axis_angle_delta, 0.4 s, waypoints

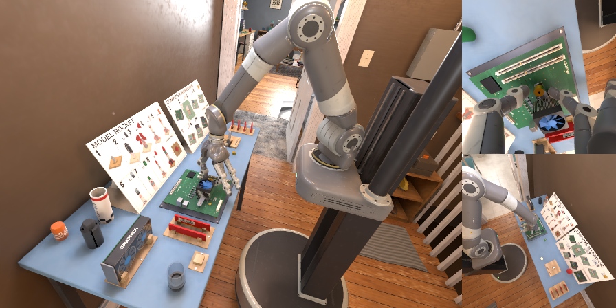R 490 78 65, 1 13 -99, -90 43 4, 35, tips 0 -30 175, 30 123 158, 0 28 178, -30 124 157. Base. Camera 283 764 672, 16 -82 -55, -96 -26 11

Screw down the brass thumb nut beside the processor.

position: -0.1 -0.2 -0.1; rotation: -0.27 0.06 0.96 26.2; gripper: 3.6; thumb: 0.0 0.0 0.0; index: 0.0 0.1 -0.1; middle: 0.0 0.0 0.0; ring: 0.0 0.1 0.0
base: 0.0 0.0 0.0
